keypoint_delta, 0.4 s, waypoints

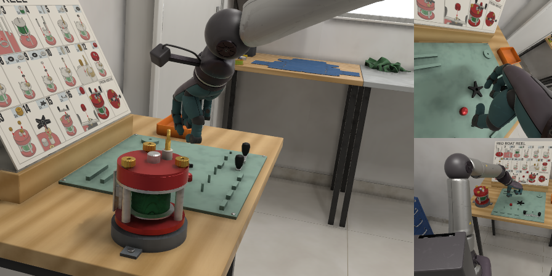R -17 269 846, 1 100 0, -39 1 92, 20, tips 17 23 106, 17 71 107, 6 44 74, -10 41 66, -22 39 59. Base. Camera 339, 3 29 96, 100 -8 0

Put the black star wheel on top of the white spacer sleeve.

R501551549507501506489501495t499500500i500500500m500500500r500500500l500500500 B500500500
